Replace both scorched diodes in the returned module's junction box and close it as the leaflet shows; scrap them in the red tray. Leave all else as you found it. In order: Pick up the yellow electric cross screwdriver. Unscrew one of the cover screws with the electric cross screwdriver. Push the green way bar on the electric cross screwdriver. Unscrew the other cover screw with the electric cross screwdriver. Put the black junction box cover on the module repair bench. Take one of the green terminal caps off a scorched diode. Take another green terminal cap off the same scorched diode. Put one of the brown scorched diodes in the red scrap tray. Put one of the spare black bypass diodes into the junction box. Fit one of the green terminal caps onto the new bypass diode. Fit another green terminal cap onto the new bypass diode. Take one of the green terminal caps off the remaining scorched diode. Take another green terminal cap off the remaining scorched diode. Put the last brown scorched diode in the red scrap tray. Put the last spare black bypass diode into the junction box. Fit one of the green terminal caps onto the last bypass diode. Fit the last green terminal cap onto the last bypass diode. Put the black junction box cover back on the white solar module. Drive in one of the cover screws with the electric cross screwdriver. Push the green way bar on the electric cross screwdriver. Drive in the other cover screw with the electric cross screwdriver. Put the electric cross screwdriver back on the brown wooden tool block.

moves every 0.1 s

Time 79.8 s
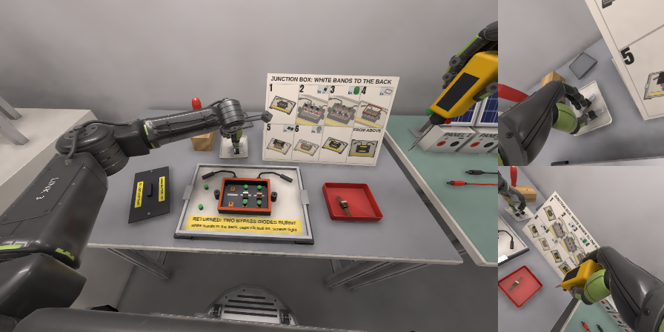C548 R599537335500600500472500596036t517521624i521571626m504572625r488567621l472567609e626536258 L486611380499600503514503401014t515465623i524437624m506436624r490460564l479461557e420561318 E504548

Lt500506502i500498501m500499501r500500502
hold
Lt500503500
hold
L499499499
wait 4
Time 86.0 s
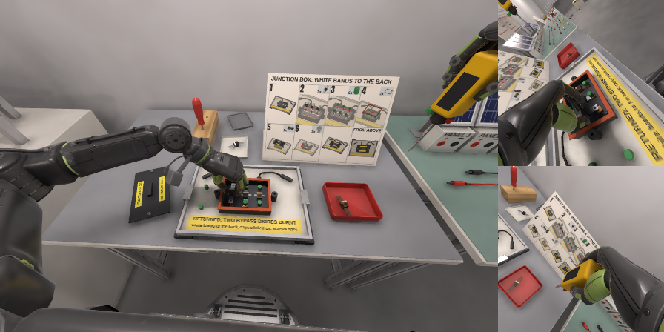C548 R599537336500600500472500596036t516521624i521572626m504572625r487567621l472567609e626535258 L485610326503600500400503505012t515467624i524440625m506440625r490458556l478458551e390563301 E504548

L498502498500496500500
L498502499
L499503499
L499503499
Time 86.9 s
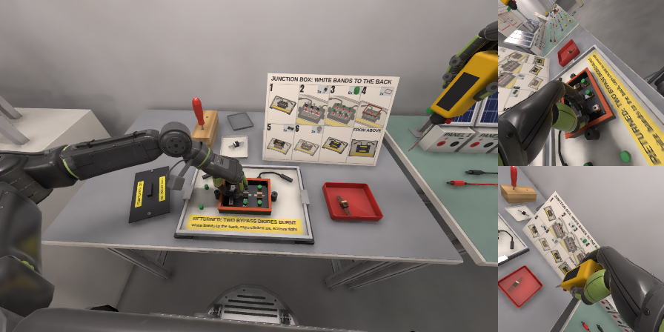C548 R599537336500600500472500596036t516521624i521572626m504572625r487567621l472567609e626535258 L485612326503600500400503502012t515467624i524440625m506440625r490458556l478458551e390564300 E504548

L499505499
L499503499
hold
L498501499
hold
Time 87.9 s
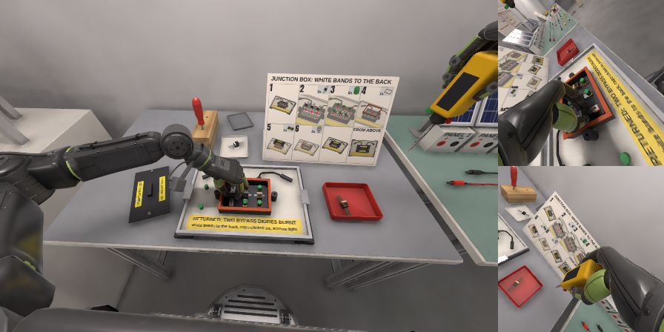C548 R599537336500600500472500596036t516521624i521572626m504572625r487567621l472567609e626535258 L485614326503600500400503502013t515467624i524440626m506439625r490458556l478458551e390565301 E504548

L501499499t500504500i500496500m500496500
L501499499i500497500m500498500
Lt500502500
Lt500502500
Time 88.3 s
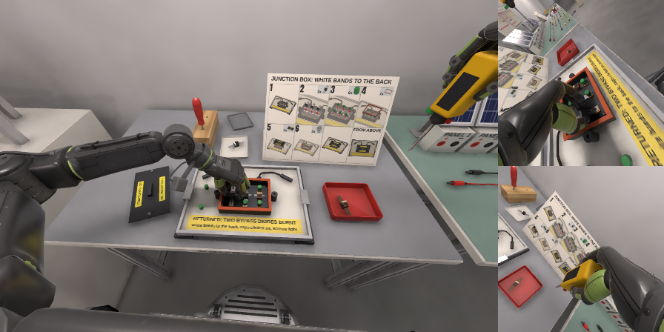C548 R599537336500600500472500596036t516521624i521572626m504572625r487567621l472567609e626535258 L486614326503600500400503502019t515470624i524436626m506436625r490458556l478458551e391565301 E504548

Lm500499500
hold
L499499499t500502500
L499497499
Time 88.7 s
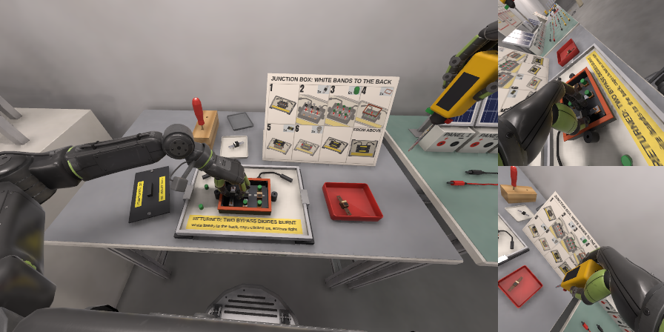C548 R599537336500600500472500596036t516521624i521572626m504572625r487567621l472567609e626535258 L486613326503600500400503502019t515470624i524436626m506436625r490458556l478458551e391565301 E504548

L499494499m500498500
L499489499m500499500
L498485500i500499500r500501502l500501502e499490501
Rt503534489 L490486503r501503503l500501504
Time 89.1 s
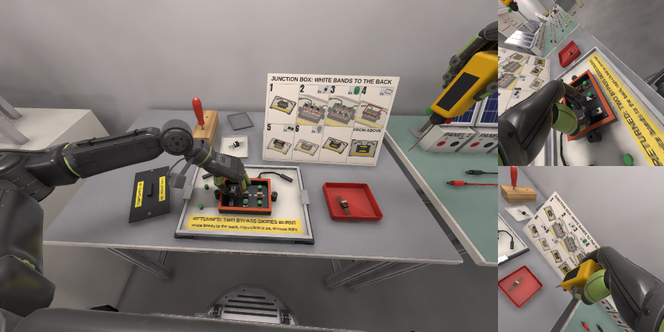C548 R599537336500600500472500596036t516521624i521572626m504572625r487567621l472567609e626535258 L486610326503600500400503502022t515472624i524436626m506435625r490458557l478459552e390563301 E504548

L479491507500501500500r500501506l500501503
L466496512500502500500r500501504l501501505
L457498516r500500503
L457499516500502500500r500500502l501501504
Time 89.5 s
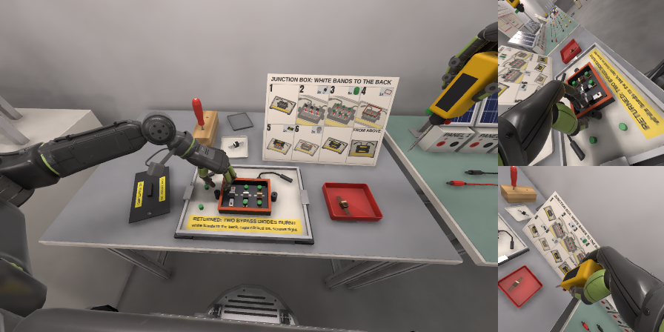C548 R599537336500600500472500596036t518521624i521572626m504572625r487566621l472567609e626535258 L473608331503600500400503503022t515472624i524435626m506435625r490460562l478460557e384562295 E504548

L464501513r500500502l500500502
L478505507500501500500r500500502
Rt500534488 L490507503r500500502l500500501
L497505500r500500502
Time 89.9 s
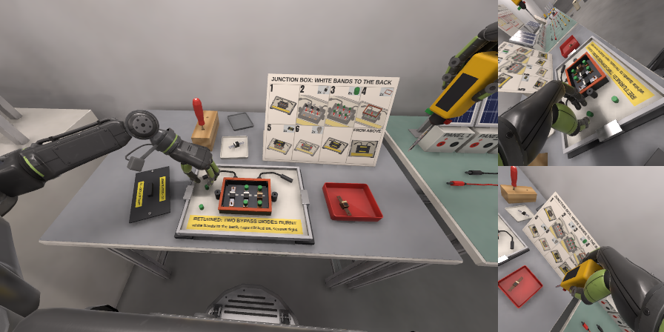C548 R599537336500600500472500596036t517521624i521572626m504572625r487566621l472567609e627535258 L463610335504600499400504505022t515472624i524435626m506435625r490460565l478461559e381563291 E504548

hold
hold
hold
hold
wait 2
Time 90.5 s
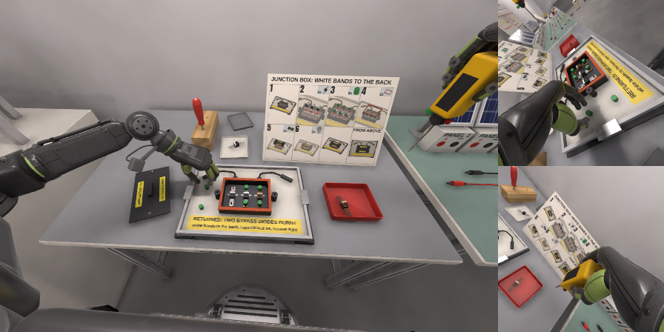C548 R599537336500600500472500596036t517521624i521572626m504572625r487567621l472567609e627535258 L463610335503600499400503505022t515472624i524435626m506435625r490460566l478461560e381563291 E504548

L500505499t500498500i500502499
L500510499t501494499i499504499m500502499r500500498l501500498
L499511499t500499500i500501500m501500500r500499500l501500500
L499509499t501496499i500502500m500502500r500500499l500500499
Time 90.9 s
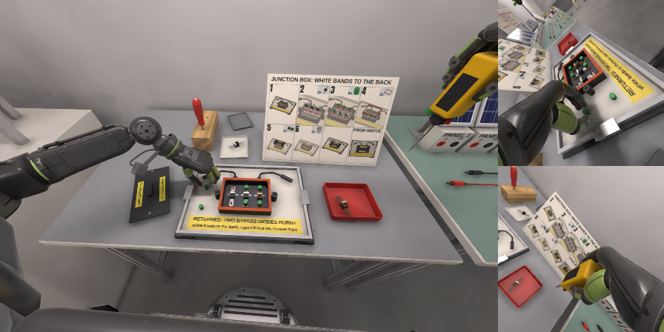C548 R599537336500600500472500596036t517521624i521572626m504572625r487567621l472567609e627535258 L463614335503600499400503505017t515469624i524437625m506436624r490460565l479461559e381564291 E504548

L500507499t500503501i500498501m500498501r500500501l500500501
L500505499t500498500i500501500m500501500
L499502499t500502501i500499500
Li500499500m500501500
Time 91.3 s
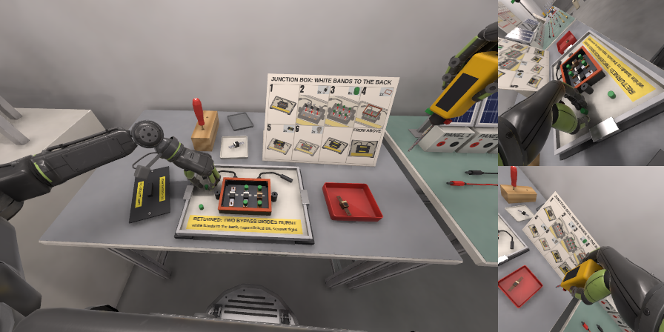C548 R599537336500600500472500596036t517521624i521572626m504572625r487567621l472567609e627535258 L463616335503600500400503505017t515468624i524438625m506436625r490460566l479461560e381565291 E504548

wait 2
Lt500495500i500505500m500504500
hold
Lt500495500i500506500m500504500
Lt500495500i500506500m500504500
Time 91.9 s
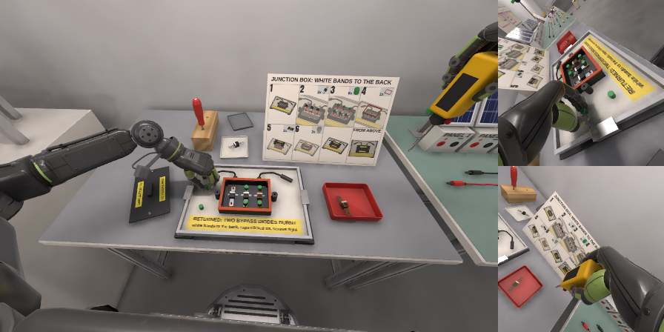C548 R599537336500600500472500596036t517521624i521572626m504572625r487567621l472567609e627535258 L463616335503600500400503505010t515465624i524441626m506440625r490460566l479461560e381565291 E504548

Lt500496500i500506500m500504500
Lt500500499i500501499m500505500
Rt499534488 Lt500496498i499503498m500501499
Lt501488496i499505498m500503498r500500498l500500498
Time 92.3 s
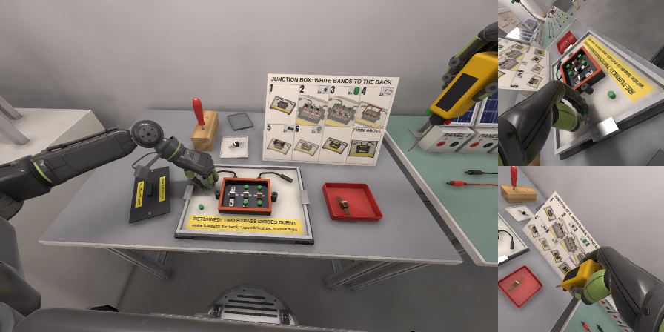C548 R599537336500600500472500596036t517521624i521572626m504572625r487567621l472567609e627535258 L463616335503600500400503505007t515465624i524444625m506443625r490460566l479461560e381565291 E504548

Lt502482495i498508498m499504497r500500497
Lt501487496i499506498l501500497
Li498507498r500500497
Lt501490496m500506497r500500497l501499498
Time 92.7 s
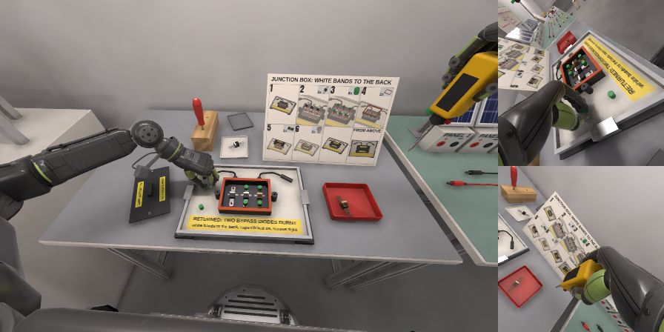C548 R599537336500600500472500596036t516521624i521571626m504572625r487567621l472567609e627535258 L463616335503600500400503505004t515462624i524444626m505442625r490460563l479461557e381565291 E504548

Ll500500498
Lt501490497i499507497r500500497l500500498
hold
L499496499m500505498r500499497l500499498
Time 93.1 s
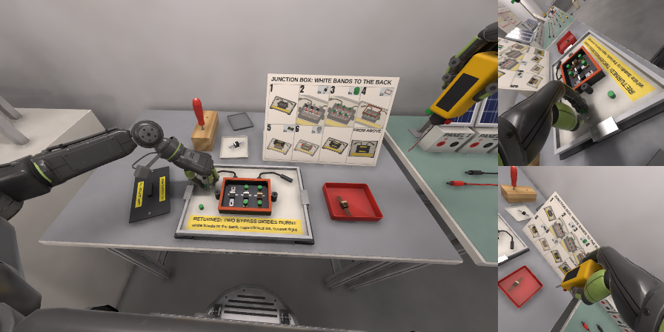C548 R599537336500600500472500596036t516521624i521571626m504572625r487567621l472567609e627535258 L463616335503600500400503505004t515463624i524445625m506443624r490460559l479460554e381565291 E504548

L499490499e499492501
L499484499e499491501
L500481499t501489496i498505498r500499498l500499498
L503481498
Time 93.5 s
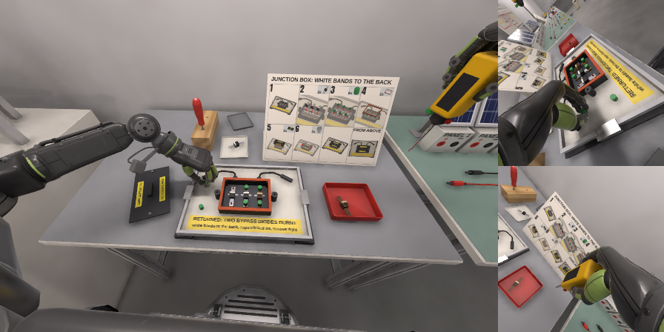C548 R599537336500600500472500596036t516521624i521571626m504572625r487567621l472567609e627535258 L463611335503600500400503505004t515463624i524445625m506442625r490459557l478459552e381562291 E504548

L508484498
L521489496500500499500r499498499
L537494495500501498500
L543499494500501498500
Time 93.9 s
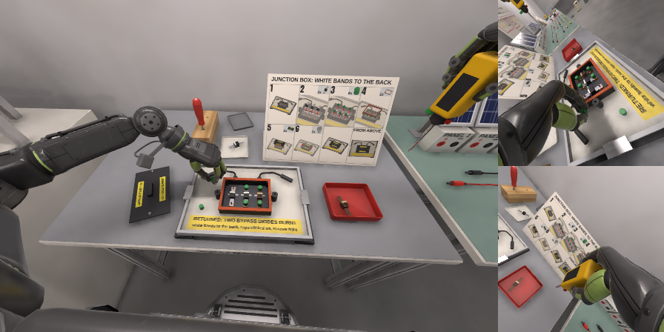C548 R599537336500600500472500596036t516521624i521571626m504572625r487567621l472567609e627535258 L473606334505600499400505506004t515462624i524445625m506442625r490457556l478458551e385562296 E504548

L539502494500500498500e519502519
L526505495
L511509497
L501509498t502488497i499507498
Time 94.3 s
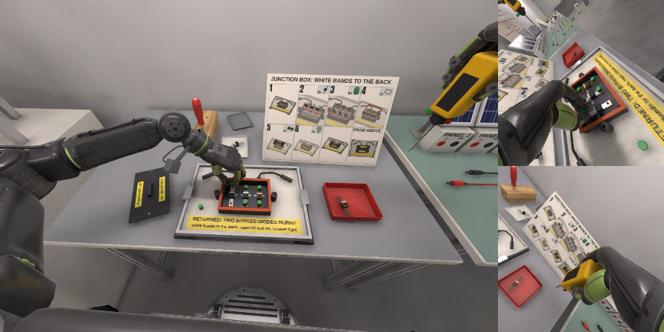C548 R599537336500600499472500596036t516521624i521571626m504572625r487567621l472567609e626535258 L484608332506600499400506506004t515462624i524445625m506442625r490457556l478458551e391563302 E504548

L498505499
Lt501488496
hold
hold
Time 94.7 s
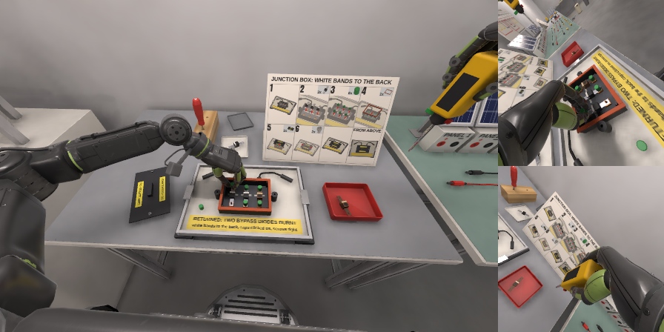C548 R599537336500600500472500596036t516521624i521571626m504572625r487567621l472567609e627535258 L484610332506600499400506506003t515462624i524445626m506442625r490457556l478458551e391564302 E504548

Lt501490496
hold
hold
Rt501534489m501488496 L499500500
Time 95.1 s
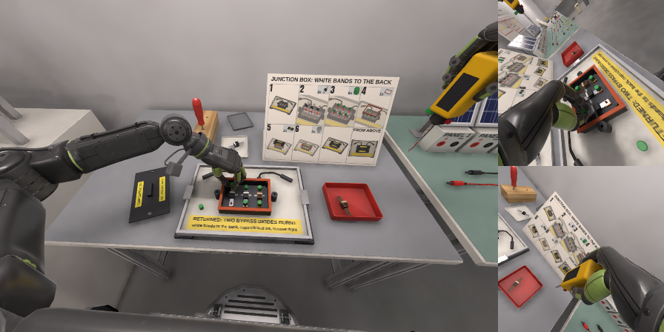C548 R599537336500600500472500596036t516521624i521571626m504572625r487567621l472567609e626535258 L484610332506600499400506506004t515462624i524445626m506442625r490457556l478458551e391564302 E504548

L500501500
L500502500
L499502499
L499502499
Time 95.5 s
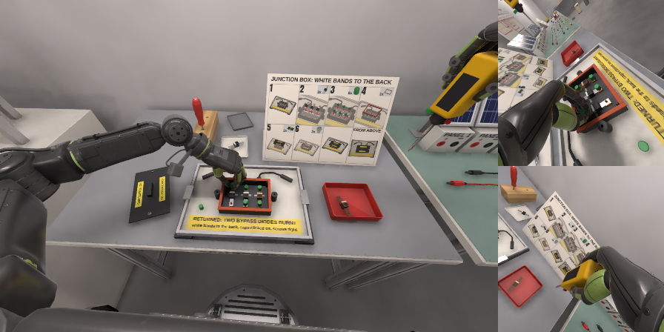C548 R599537336500600500472500596036t516521624i521571626m505572625r487567621l472567609e626535258 L485611333506600499400506506004t515462624i524445626m506442625r490457556l478458551e391565302 E504548

L499501499
L499501499
L499501499
hold
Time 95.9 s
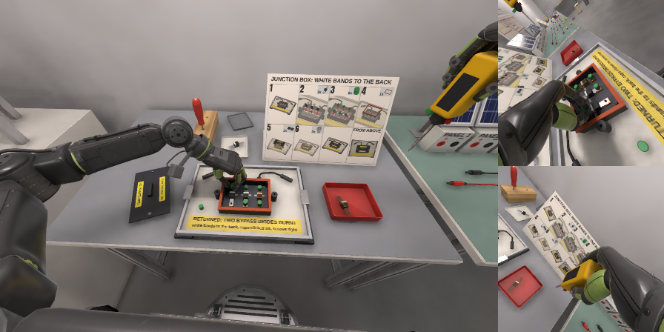C548 R599537336500600500472500596036t516521624i521571626m505572625r487567621l472567609e626535258 L485612333506600499400506506004t515462624i524445626m506442625r490457556l478458551e392565302 E504548

L499500499
hold
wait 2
Rt502534488m500488496 Lt501495499i499503499m500503499
Lt501500500i500501500m500501500
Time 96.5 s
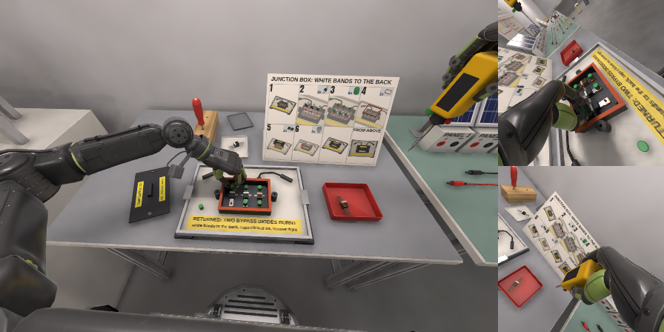C548 R599537336500600500472500596036t516521624i521571626m504572625r487567621l472567609e626535258 L485612333506600499400506506004t515463624i524445626m506442625r490457556l478458551e392565302 E504548

Lt500502500i500498500m500498500
Lt500504500i500496500m500496500
Lm500496500
Lt500502500
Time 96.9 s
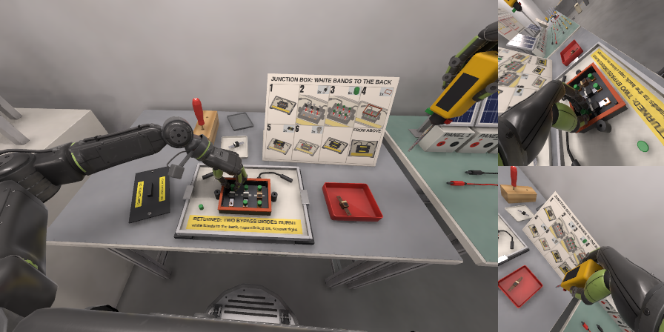C548 R599537336500600500472500596036t517521624i521571626m504572625r487567621l472567609e626535258 L485612333506600499400506506011t515466624i524442626m506439625r490457556l478458551e392565302 E504548

Li500496500m500501500r500501502l500501501
Lm500501500
L499499499l500500501
L500499499
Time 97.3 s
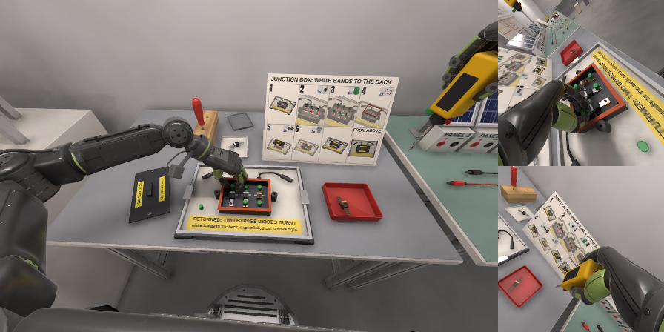C548 R599537336500600500472500596036t517521624i521571626m504572625r487567621l472567609e626535258 L485612333506600499400506506013t515466624i524438626m506439625r490458557l478459552e392565302 E504548

L501498499
L502497499l501500501
L501495499r500501504l501501503
L500491499t500501500i499501500
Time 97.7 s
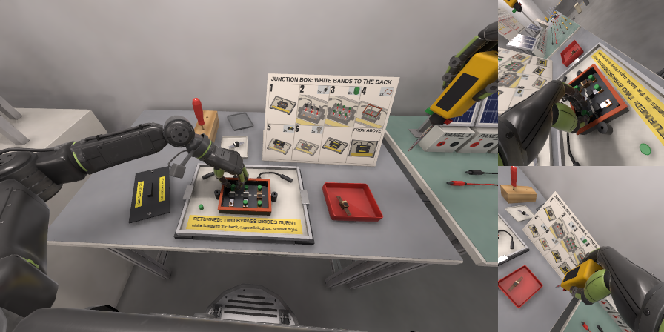C548 R599537336500600500472500596036t517521624i521571626m504572625r487567621l472567609e626535258 L486611333506600499400506506014t515467624i524438626m506439625r490458559l478459553e392565302 E504548

L499490499501500501500r500501504l500500503
L499491498501500502500r500501503l500500502
L500493498500500502500r500501503
Lr500500502l500500502
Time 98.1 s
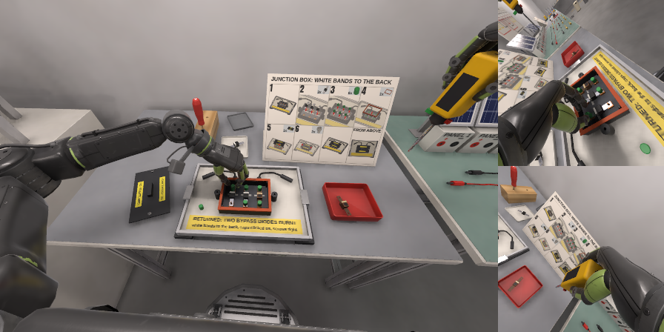C548 R599537336500600500472500596036t517521624i521571626m504572625r487567621l472567609e626535258 L486608333504600500400504506014t515468624i524439626m506439625r490460563l478460557e393563303 E504548

Lr500500502
Lm500499500r500500502
hold
Ll501501501
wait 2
L498501499t500496500i500506499m500505500l500501501
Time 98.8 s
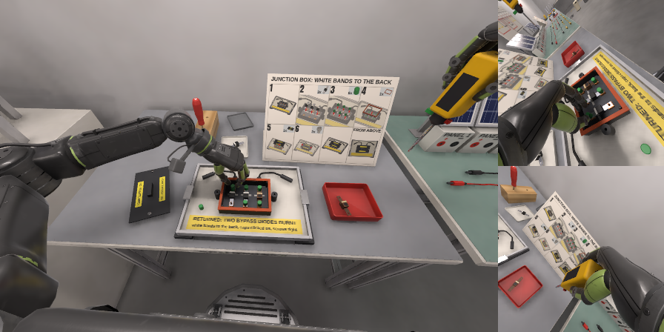C548 R599537336500600500472500596036t517521624i521571626m504572625r487567621l472567609e626535258 L486608333504600500400504506015t515468624i524439626m506438625r490460566l479460559e393563303 E504548

L498502499
L498502499t500496500i500506500m500505500
L499502499t500496500i500504500m500505500
L499502499t500496500i500504500m500505500
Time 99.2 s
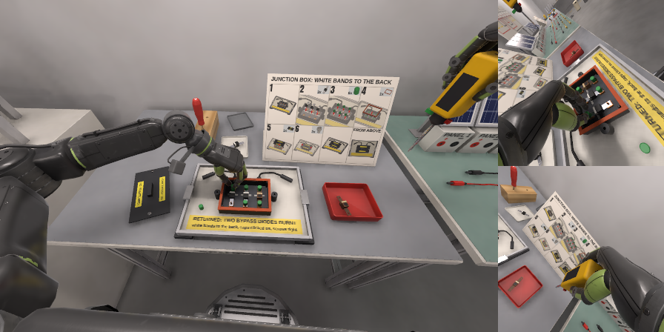C548 R599537336500600500472500596036t517521624i521571626m504572625r487567621l472567609e626535258 L485609333504600500400504506004t515463624i524445625m506444625r490460566l478461560e393563303 E504548

L499501499t500496500i500504500m500505500
L499501499t500496500i500503500
L499502499t500498500i500501500m501500500
L499502498t500495499i499503499m500503499r500500499l501500499
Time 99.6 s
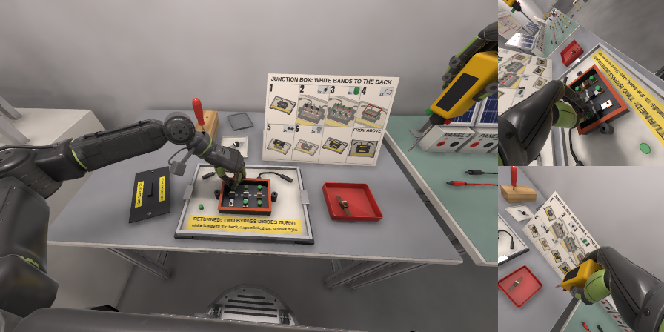C548 R599537336500600500472500596036t517521624i521571626m504572625r487567621l472567609e626535258 L485610333504600500400504505000t515460625i524449626m506449625r490460566l478461560e393564303 E504548

L499504498t501491497i499505498m500505498r500500497l501500497
L499506498t501488496i498506498m499506498
L498507498r500500497l501500497
Lr500500497l501499497
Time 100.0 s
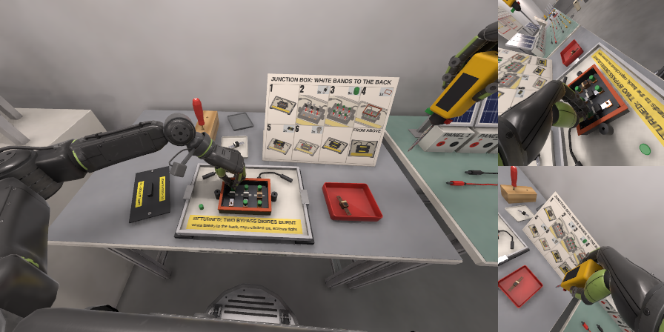C548 R599537336500600500472500596036t517521624i521571626m504572625r487567621l472567609e627535258 L486610333504600501400504505000t515459624i523451625m506451624r490460563l479461557e393564303 E504548

Li499505498
Lr500500497l500500498
Lr500500497l500500498
hold
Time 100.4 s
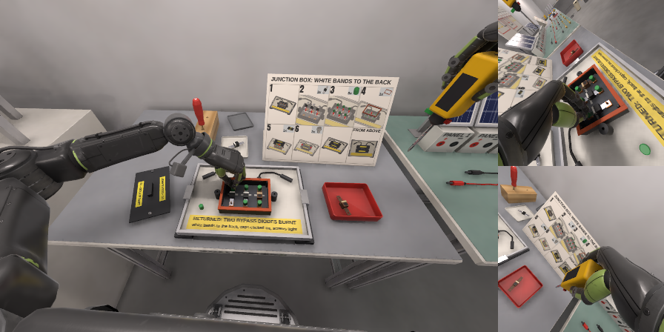C548 R599537336500600500472500596036t517521624i521571626m504572625r487567621l472567609e626535259 L486610333504600500400504505000t514459624i523451625m506451624r490460559l479460553e393564303 E504548

hold
L498501499t502491497i499503499m500502499r500499499
L498497499t501498498i500496500m501496500r500500502l500500502
L499493499t501507500i501490501m501490501r500499505l500501503
L499490499t500510501i501489501m500489501r500500505
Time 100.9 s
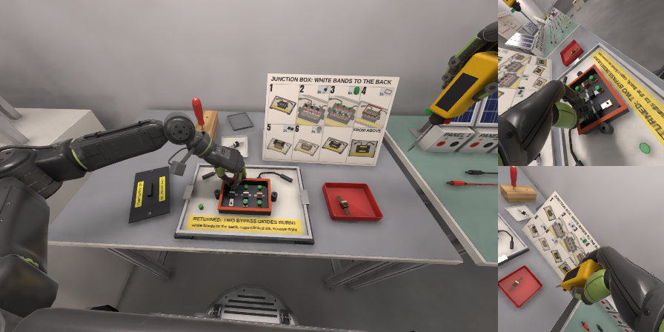C548 R599537336500600499472501596036t517521624i521571626m504572625r487567621l472567609e626535258 L485609333504600500400504506000t515459623i523447625m506447624r490460561l479461555e393564303 E504548

Lt500509501i500491500m500492501l500500502
Lr500500502l500500502
Lr500500502
Ll500500502
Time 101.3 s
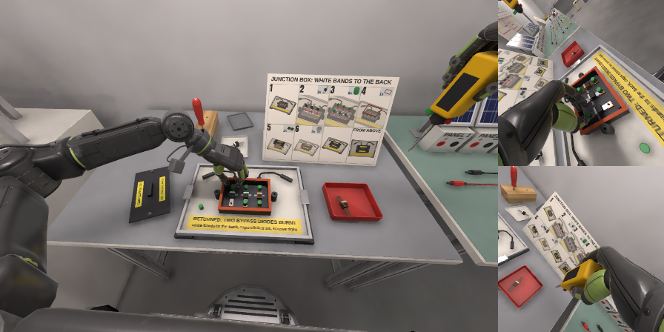C548 R599537336500600500472500596036t517521624i521571626m504572625r487567621l472567609e626535258 L485608333504600500400504506014t515468624i523438625m506439625r491460565l478461558e393563303 E504548

Lr500500502
Ll501500502
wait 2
L498506500
L498512500500499500500e499502499
